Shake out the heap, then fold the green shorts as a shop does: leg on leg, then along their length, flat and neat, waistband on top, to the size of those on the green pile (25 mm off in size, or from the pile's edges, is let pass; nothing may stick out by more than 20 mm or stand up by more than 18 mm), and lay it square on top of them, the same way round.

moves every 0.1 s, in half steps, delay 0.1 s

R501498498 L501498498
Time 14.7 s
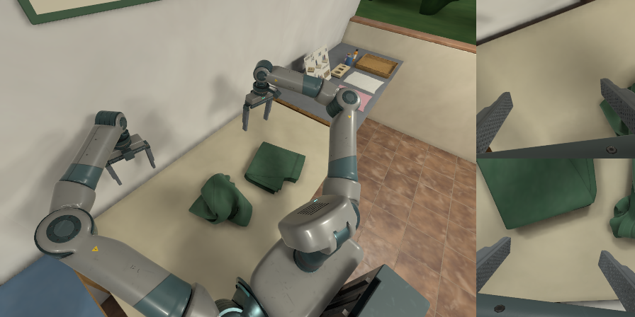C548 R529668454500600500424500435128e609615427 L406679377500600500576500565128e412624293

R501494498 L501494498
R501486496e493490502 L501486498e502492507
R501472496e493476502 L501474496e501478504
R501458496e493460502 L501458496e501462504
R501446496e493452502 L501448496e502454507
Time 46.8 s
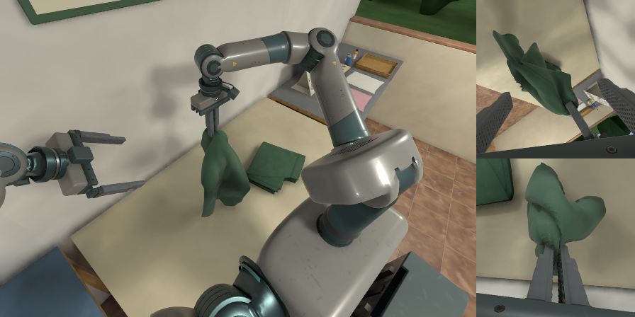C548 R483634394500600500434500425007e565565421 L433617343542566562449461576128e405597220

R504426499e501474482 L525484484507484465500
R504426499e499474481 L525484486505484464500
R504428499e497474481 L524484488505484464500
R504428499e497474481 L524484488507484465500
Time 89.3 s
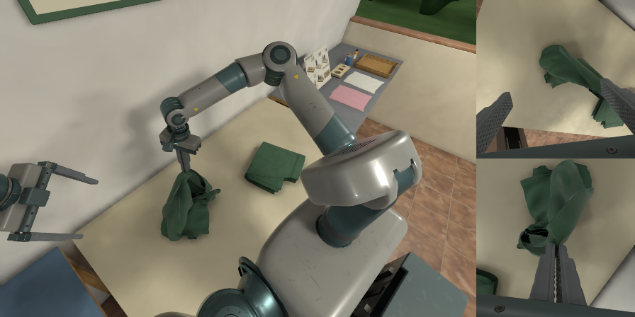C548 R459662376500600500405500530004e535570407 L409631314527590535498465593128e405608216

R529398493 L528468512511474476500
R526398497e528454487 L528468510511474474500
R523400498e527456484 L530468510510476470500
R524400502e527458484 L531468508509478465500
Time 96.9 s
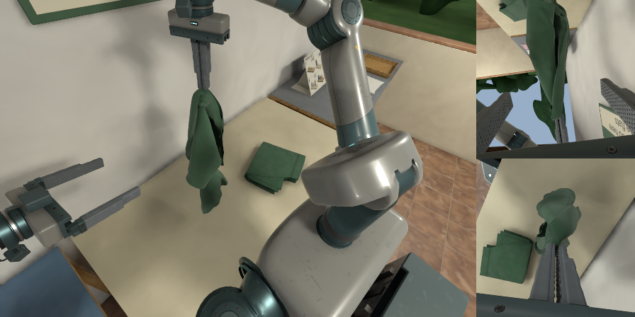C548 R480579382500600500405500530004e561538395 L436605323554528580417500556128e417615191

hold
hold
hold
hold
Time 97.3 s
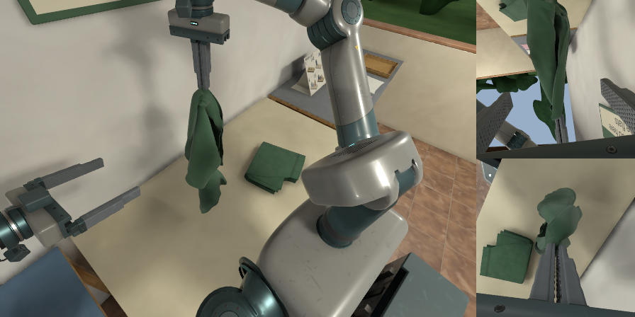C548 R480579382500600500405500530004e561538395 L436605323554528580417500556128e417615191

hold
hold
hold
hold
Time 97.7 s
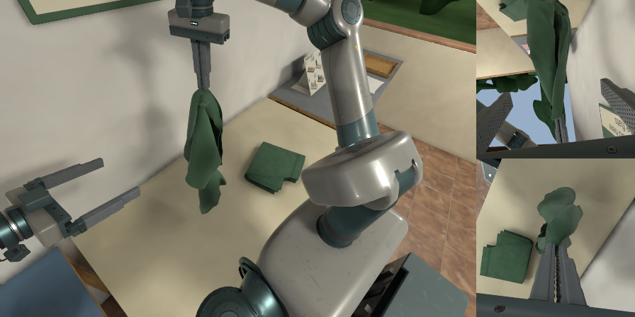C548 R480579382500600500405500530004e561538395 L436605323554528580417500556128e417615191

hold
R506494500500510500500 L506504502
R508494502500520500500 L507510504500502500500
R510492503500530500500 L509518505
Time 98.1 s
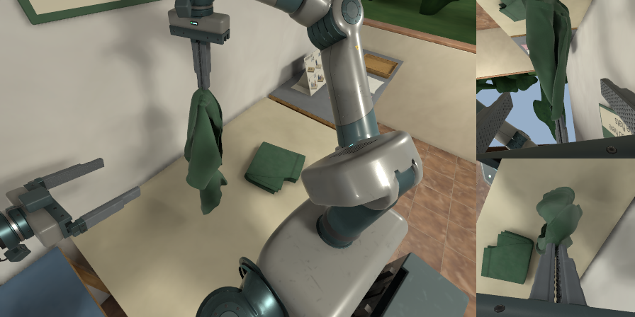C548 R480579382500600500405500533004e561538395 L436606323554528580417500556128e417615191

R510492503500538500500 L511522507499504502500
R510490503500542500500 L511524507
R510490503500542500500 L511524507499504502500
R510490503500542500500e506486485 L511526507
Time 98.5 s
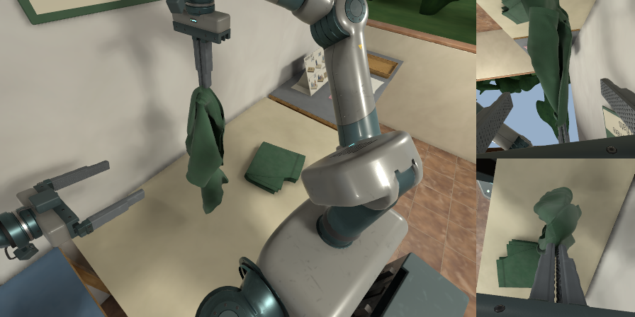C548 R481578383500600500415501553004e562537394 L437610325555529578418500558128e417615192

R510492503499544502500e509484484 L511526507498504501500
R510490503499544502500 L512526509
R510492503500544500500 L512524509499504502500
R512492503500542500500 L512526509
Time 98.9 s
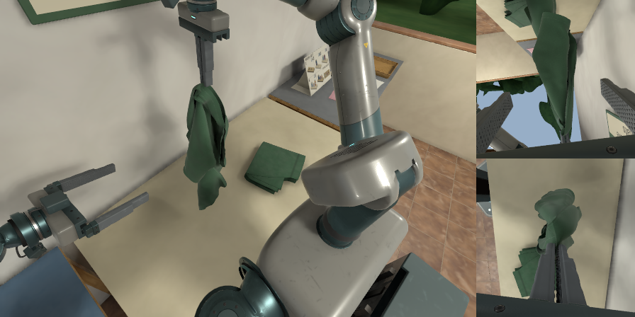C548 R482577384500600499433501574004e564534391 L438615326557530577419500559128e416616193

R510492503502542501500 L512526509500504500500
R510492503502542501500 L512524509
R510492503500544500500 L512524509498502501500
R508492502500544500500 L512524509498502501500
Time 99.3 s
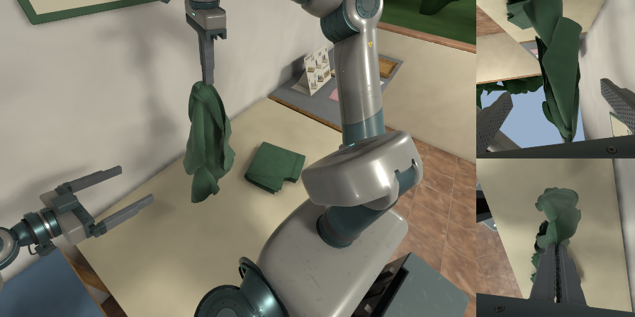C548 R483576384500600500454500589004e566532389 L440620328558529576421500561128e415616194

R508494502499544502500e503488482 L512524509498504501500
R508494502500542500500e503486480 L512524509
R508494502500542500500 L512524509
R508494500500544500500 L512522509499502502500
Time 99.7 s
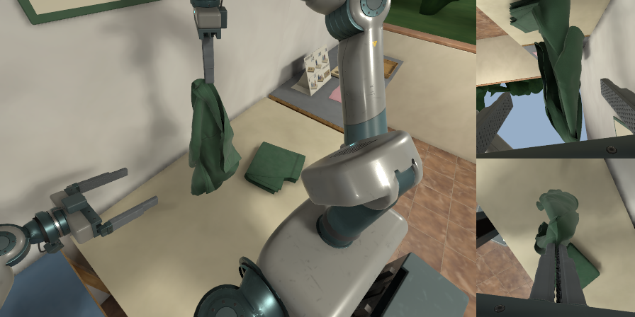C548 R484576385500600500480500598004e567530386 L441625330560531574422500563128e414617196

R508494502502544501500 L511522511499504502500
R508494502502544501500 L511522511
R508494502500542500500 L513524512500504500500
R508494502499542502500 L513524512
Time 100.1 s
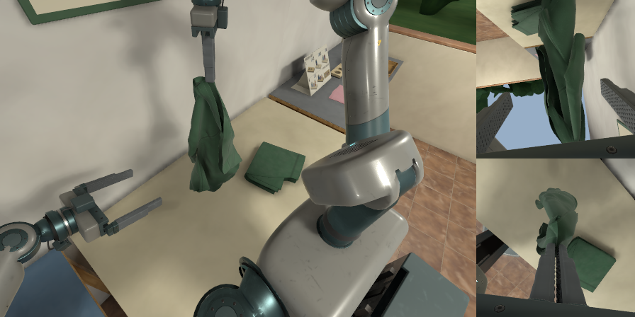C548 R485575385500600500507500600004e568527383 L443629332561531573423500564128e413617198

R508494502499542502500 L513522512
R508494502500544500500 L513520514500502500500
R508494502500544500500 L513520512
R506496502500544500500e495500497 L513522514500504500500
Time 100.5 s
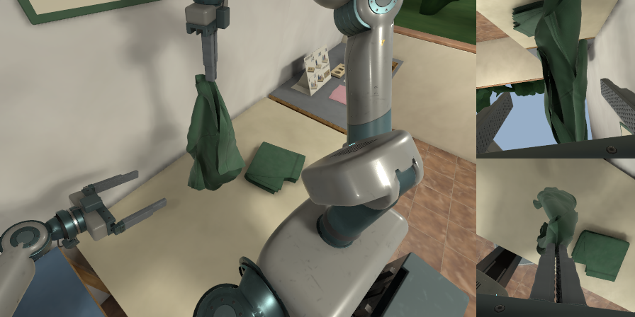C548 R485575386500600500530500595004e569526381 L444633334562531572424500565128e411618201

R506496502500542500500 L513522514
R506496502500542500500 L513522514
R508494502500542500500e496502499 L513522514499502502500
R508494500502544501500e497504505 L515520514499504502500e490502522
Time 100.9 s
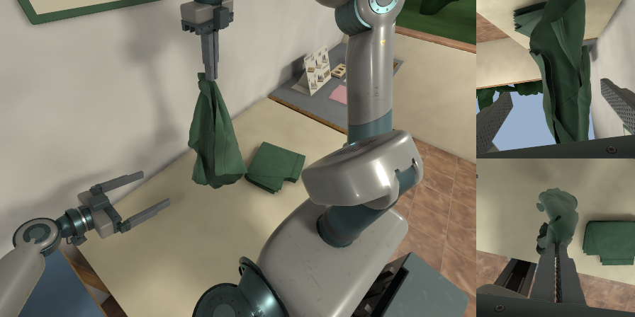C548 R485574386500600499554500584004e569525380 L446637336563531571425500566128e410620204

R506494500502544501500 L515520514e488500522
R506496502500544500500 L514520516500502500500
R506496502500542500500e496500499 L512520516500502500500
R506496500500542500500e496504507 L512520516500504500500
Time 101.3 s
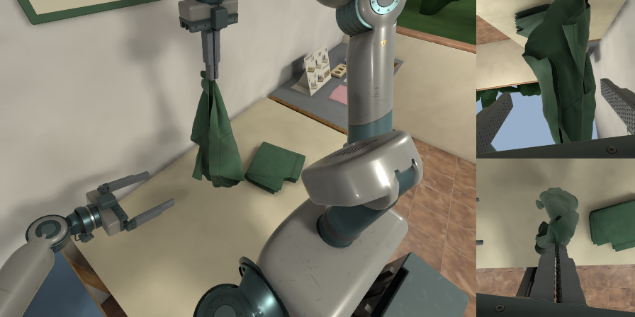C548 R486574386500600500577500564004e569525380 L448642340564531570427500568128e408620207

R506496500500542500500 L514520516
R506498502500544500500e497506505 L514520516500502500500
R506496502500542500500e495506509 L514518516500502500500
R506496500500536500500 L513514514
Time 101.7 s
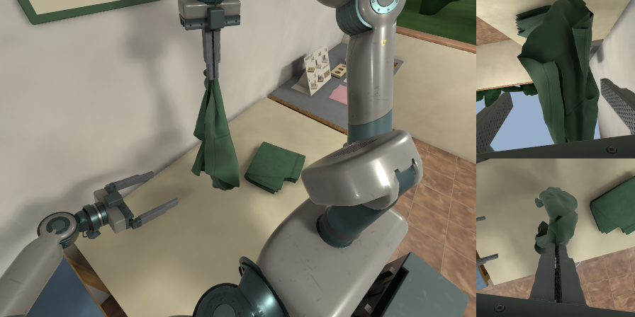C548 R486574387500600500591500541004e569525380 L450646343566531569428500569128e406621211

R506496500500528500500 L510512511
hold
hold
L504498499
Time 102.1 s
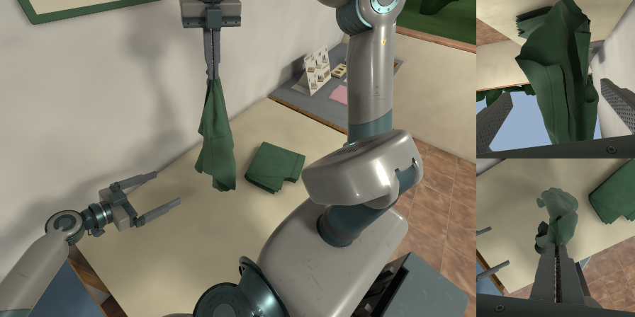C548 R486574387500600500596500527003e570525381 L451648344566531568428500570128e405622213

hold
hold
hold
hold
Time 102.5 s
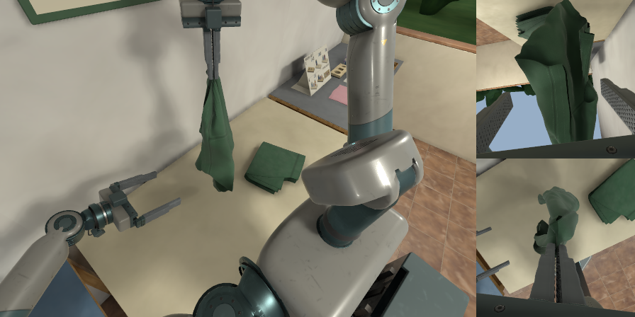C548 R486574387500600500596500527003e570525380 L451648344566531568428500570128e405622213

hold
L502498501
hold
hold
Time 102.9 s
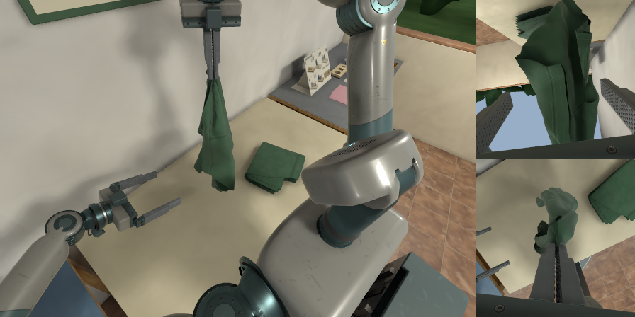C548 R486574387500600500596500527003e570525380 L451648344566531568428500570128e405622213

hold
hold
hold
hold
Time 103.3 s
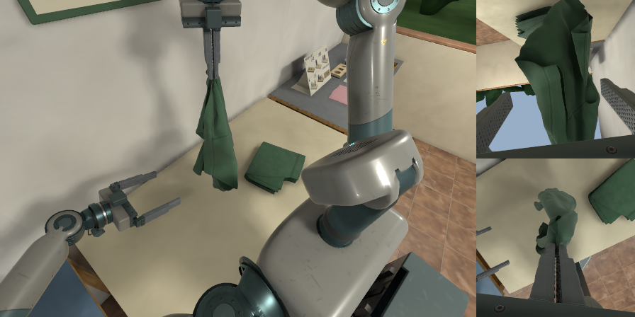C548 R486574387500600500596500527003e570525380 L451648344566531568428500570128e405622213

hold
hold
hold
hold
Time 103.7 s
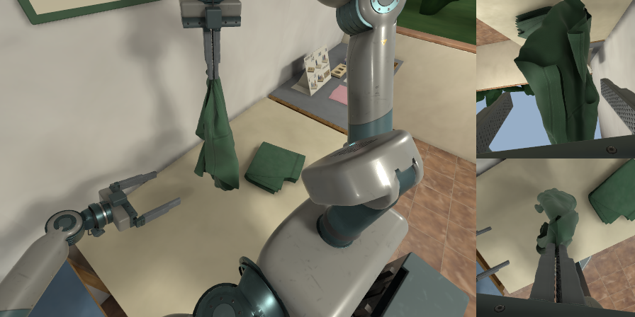C548 R486574387500600500596500527003e570525380 L451648344566531568428500570128e405622213

hold
hold
hold
hold
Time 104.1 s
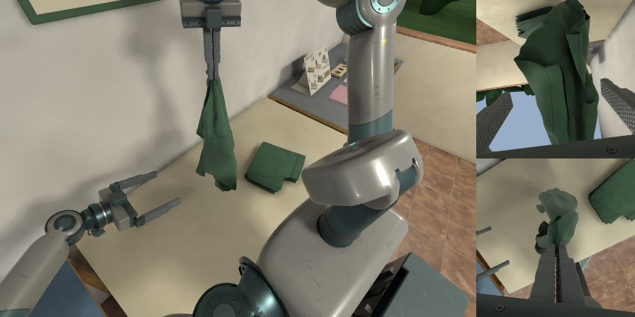C548 R486574387500600500596500527003e570525380 L451648344566531568428500570128e405622213

hold
hold
hold
hold
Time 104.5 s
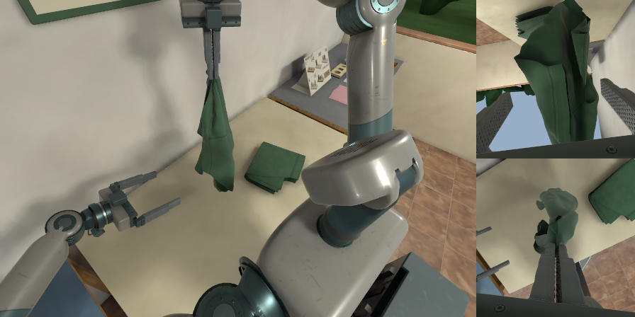C548 R486574387500600500596500527003e570525380 L451648344566531568428500570128e405622213

hold
hold
hold
hold
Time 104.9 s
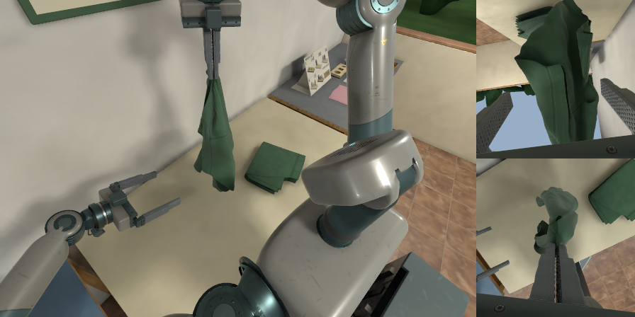C548 R486574387500600500596500527003e570525380 L451648344566531568428500570128e405622213

hold
hold
hold
hold
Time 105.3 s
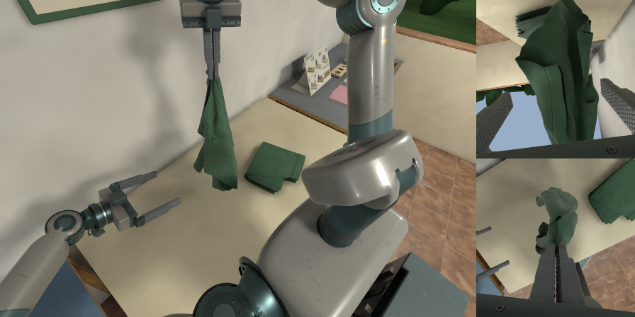C548 R486574387500600500596500527003e570525380 L451648344566531568428500570128e405622213

hold
hold
hold
hold
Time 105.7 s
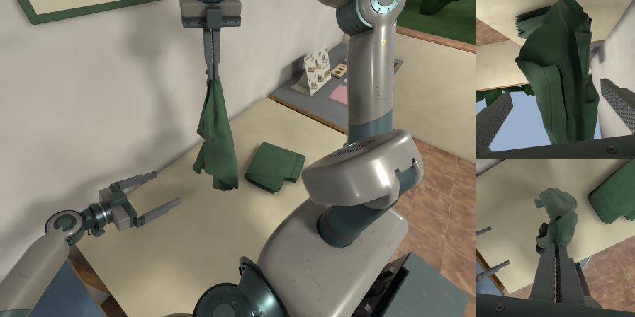C548 R486574387500600500596500527003e570525380 L451648344566531568428500570128e405622213

hold
hold
hold
hold
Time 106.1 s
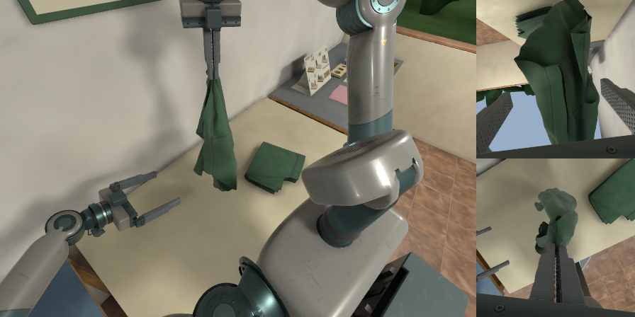C548 R486574387500600500596500527003e570525380 L451648344566531568428500570128e405622213

hold
hold
hold
hold
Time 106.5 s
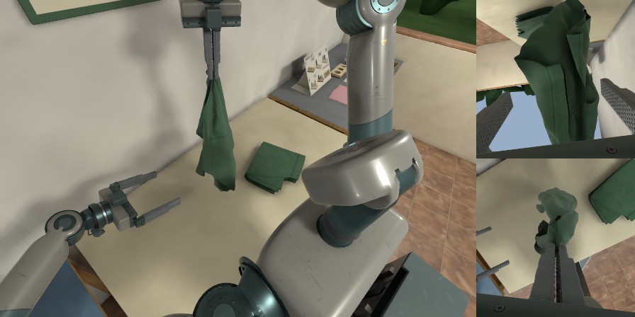C548 R486574387500600500596500527003e570525380 L451648344566531568428500570128e405622213

hold
hold
hold
hold
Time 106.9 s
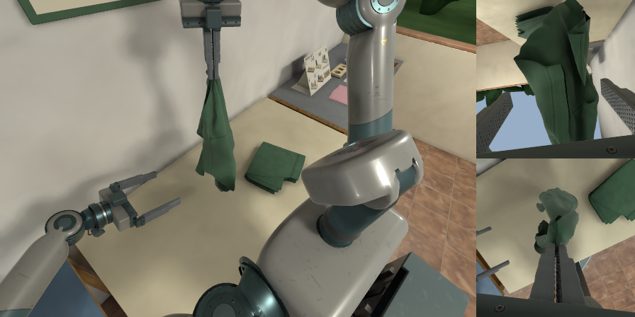C548 R486574387500600500596500527003e570525380 L451648344566531568428500570128e405622213

hold
hold
hold
hold
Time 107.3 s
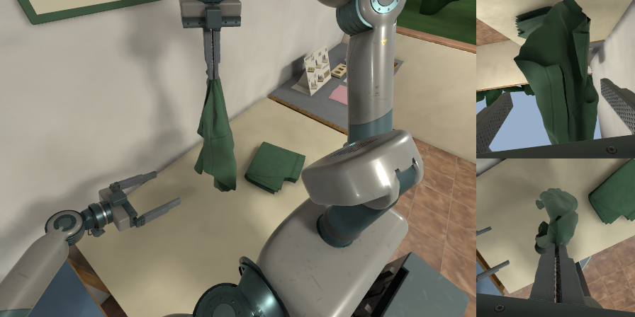C548 R486574387500600500596500527003e570525380 L451648344566531568428500570128e405622213

hold
hold
hold
hold
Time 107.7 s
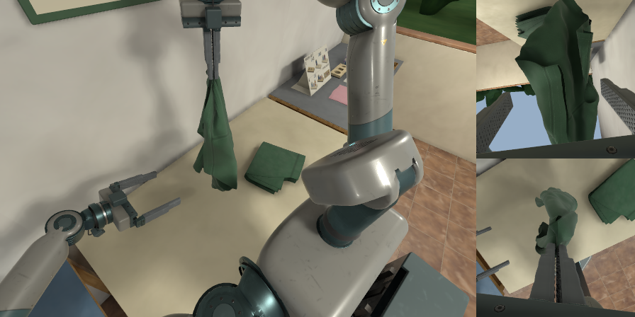C548 R486574387500600500596500527003e570525380 L451648344566531568428500570128e405622213

hold
hold
hold
hold
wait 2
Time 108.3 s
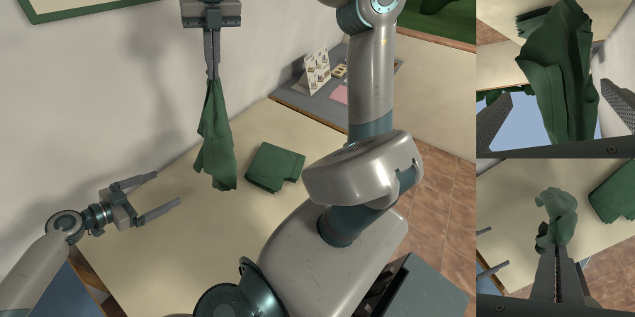C548 R486574387500600500596500527003e570525380 L451648344566531568428500570128e405622213

hold
hold
hold
hold
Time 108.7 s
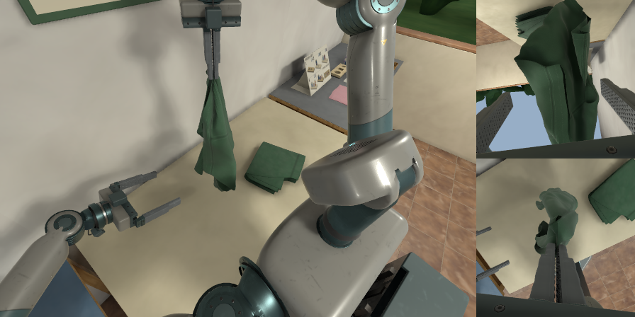C548 R486574387500600500596500527003e570525380 L451648344566531568428500570128e405622213

hold
hold
hold
hold
